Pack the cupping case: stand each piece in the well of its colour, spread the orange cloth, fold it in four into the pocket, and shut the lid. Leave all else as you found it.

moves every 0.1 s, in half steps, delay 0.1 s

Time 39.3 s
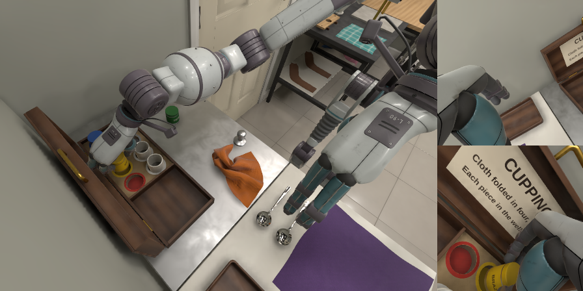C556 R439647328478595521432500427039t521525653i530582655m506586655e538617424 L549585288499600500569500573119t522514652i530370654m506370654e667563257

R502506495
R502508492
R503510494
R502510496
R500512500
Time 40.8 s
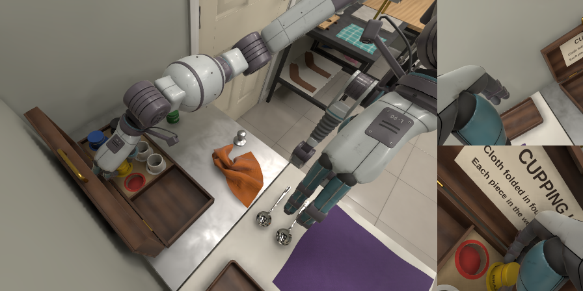C556 R440654326478595521432500427039t521525653i530582654m506586654e539618423 L550585289499600500569500573119t522514652i530370654m506370654e667563257

hold
Rt501515497
hold
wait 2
R501500502t500508499i500496499m500496499
Rt500500501i500499500m500499500
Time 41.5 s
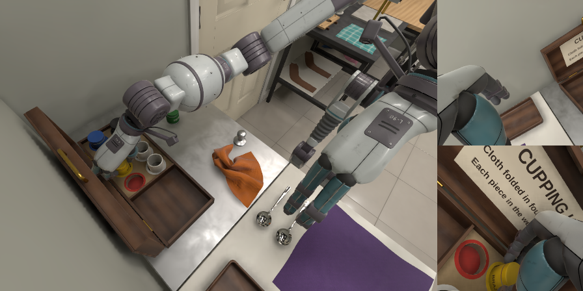C556 R440654326478595521432500427039t521525653i530582654m506586655e539618423 L549585289499600500569500573119t522514652i530370654m506370654e667563257

R502500503t500499500i500501500m500501500
hold
R502502503t500500499i500502500m500501500
R501496502t500499500m500501500
R501476502499500498500t500495500i500506500m500505500
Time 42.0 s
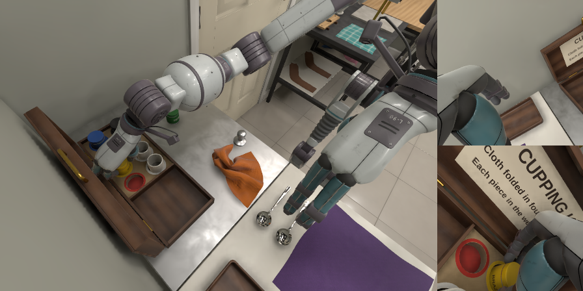C556 R440654327478595521432500427043t521523653i530584655m506588655e539619424 L549585289499600500569500573119t522514652i530370654m506370654e667563257

R506454503496500498500t500493500i500513500m500510500
R535446513495500496500t500493500i500513500
R568458526493500492500t501497500
R591476536493500492500t501500500
R599490541493500492500
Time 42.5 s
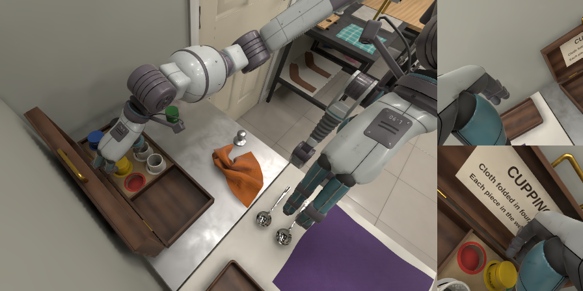C556 R449644330481597517432500427061t521516653i530598655m506598655e541622432 L549585288500600500569500573119t522514652i530370654m506370654e667563257

R606500541495500491500
R606502541495500491500t500501500
R605500539495502491500
R605502539495500491500
R605502539495500491500
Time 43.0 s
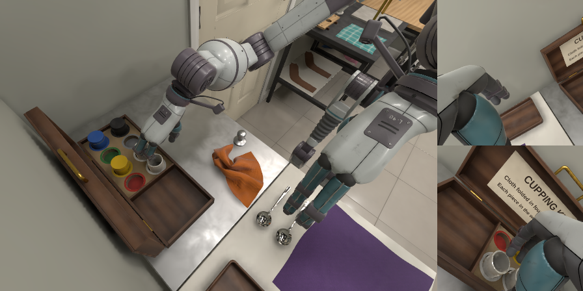C556 R476643341486598512432499427060t522518653i530598655m506598655e552633449 L549585289499600500569500573119t522514652i530370654m506370654e667563257

R606502541495500491500
R606500541495500491500
R606502541495500491500
R605502539495500491500
R605502539495500491500
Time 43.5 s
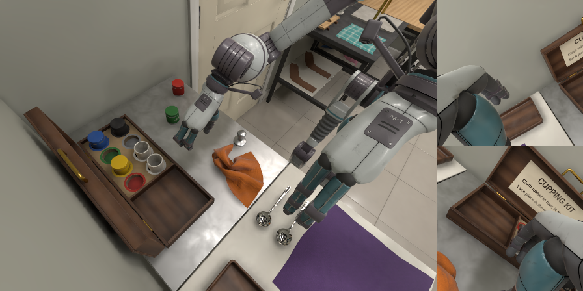C556 R502643351492599506432499427060t522518653i530598655m506598655e564640464 L549585289499600500569500573119t522514652i530370654m506370654e667563257

R606502541495500491500
R606502541495500491500
R603504540495500491500
R597508537495500491500
R570524527
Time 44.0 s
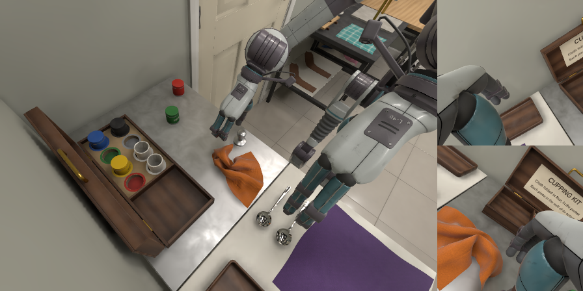C556 R528643361498600501432499427060t522518653i530598655m506598655e580644478 L549585289499600500569500573119t522514652i530370654m506370654e667563257

R540534514498500497500
R515528506
hold
hold
hold
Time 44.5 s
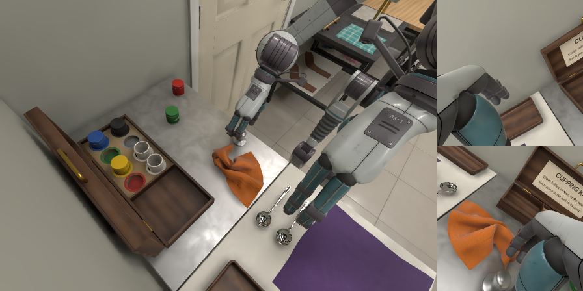C556 R536648364499600499432499427060t522518653i530598655m506598655e585645482 L549585289499600500569500573119t522514652i530370654m506370654e667563257

hold
R500516500t500504500i500496500m500496500
R501532497502500499500t500505500i500495500m500494500
R502540499t500505500i500495500
R501534497t500504500i500495500m500494500
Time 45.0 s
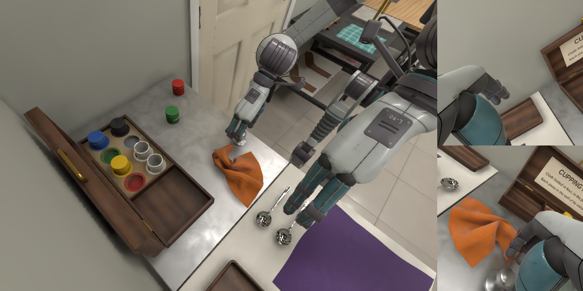C556 R536653364500600500432500426051t522522653i530594655m506593655e587646482 L549585289500600500569500573119t522514652i530370654m506370654e667563257

R500522500t500504500i500495500m500495500
Rt500504500i500495500
Rt500504500
Rt500503499i500497499m500498499
Rt499500500i499500500m500500499 L500500500
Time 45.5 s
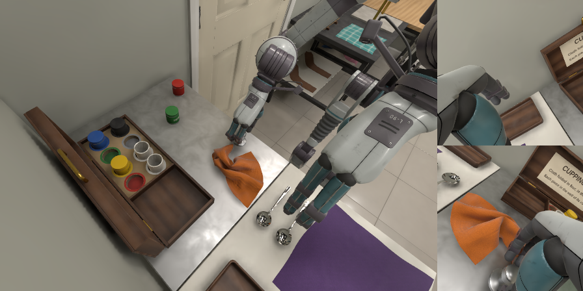C556 R536656364500600500432500427039t522528653i530587654m506587654e589646483 L549585289499600500569500573119t522514652i530370654m506370654e667563257

Rt499503500i500497500m500497500
Rt500503500i500497500m500496500
Rt500505500i500495500
Rt500504500i500495500m500495500
Rt500504500m500495500
Rt500504500i500495500
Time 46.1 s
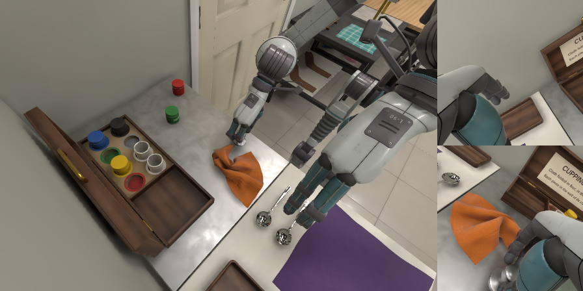C556 R536656364500600500432500427029t522533653i530581655m506581654e589646483 L549585289499600500569500573119t522514652i530370654m506370654e667563257

Rt500504500i500495500m500495500
Rt500504500i500495500m500501500
Rt500501500i500499500m500499500
Rt500508498i500496499m500497499
Rt501515496i500491497m500494498
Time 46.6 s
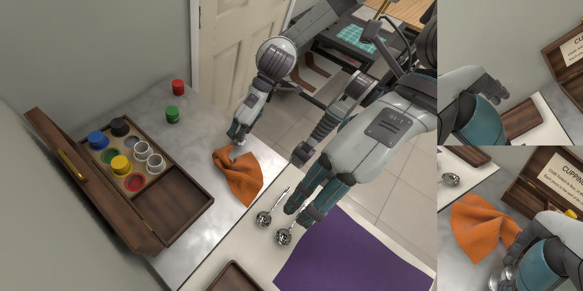C556 R536656364500600500432500427024t522535653i530578655m506580655e589646483 L549585289499600500569500573119t522514652i530370654m506370654e667563257

hold
R499488498t501515496i499491497m501494498
R497466499500502500500
R495436498t501515496i499491497m501493498
R489406497t501517495i500490497m500492497
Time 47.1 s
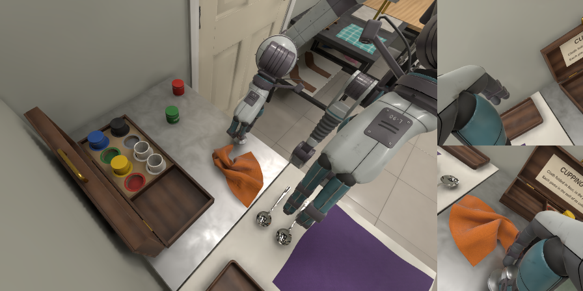C556 R536650364500600500431500427021t522536653i530576654m506579655e586646481 L549584289499600500569500573119t522514652i530370654m506370654e667563257

R468408495t501519495i500489497
R434430494t501520494i499488496m501491497
R406464491
R391484490
R389496491
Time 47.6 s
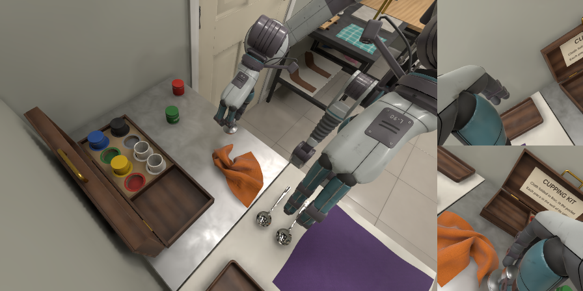C556 R519636362500600501432501427020t522537653i530575654m506579655e570641473 L549585289500600500569500573119t522514652i530370654m506370654e667563257

R389498491
R391498490498500501500
R391498490
R389498491
R388498490
